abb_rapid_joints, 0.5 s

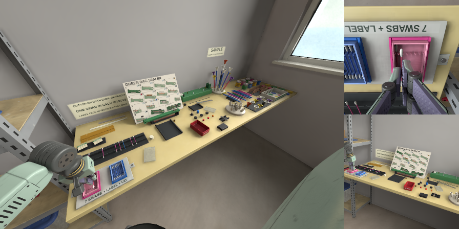R joints -89 95 83 133 91 82 136, 607 134 46, 24 0 -97, 1 100 0, 1. Torso joints 573. Base. Camera 231 -44 558, 69 -41 -59, -51 -86 0
MoveAbsJ [-89.5,95.3,82.8,132.9,90.9,81.6,135.9], vmax, fine, tool0;
g_MoveTo 1.0;
Set_torso [572.9];
Set_base [0.0,0.0,0.0];

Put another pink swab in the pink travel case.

MoveAbsJ [-89.6,95.1,83.4,133.2,91.4,81.3,135.8], vmax, fine, tool0;
g_MoveTo 8.3;
Set_base [0.0,-0.1,0.0];
